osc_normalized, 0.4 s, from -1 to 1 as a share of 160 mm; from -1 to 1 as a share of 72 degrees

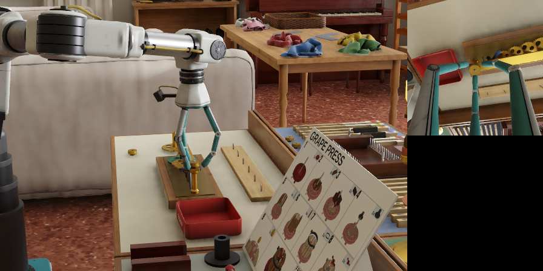R 499 -404 112, 0 0 -100, 75 66 0, 38, tips 0 -25 200, 22 13 200, -22 13 200. Camera 84 -1965 616, 26 93 -26, 96 -28 -2

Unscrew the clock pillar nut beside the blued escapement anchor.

[0.000, 0.000, 0.000, 0.000, 0.000, 0.000, 0.74, 0.000, 0.053, 0.000, -0.042, -0.026, 0.000, 0.043, -0.025, 0.000]
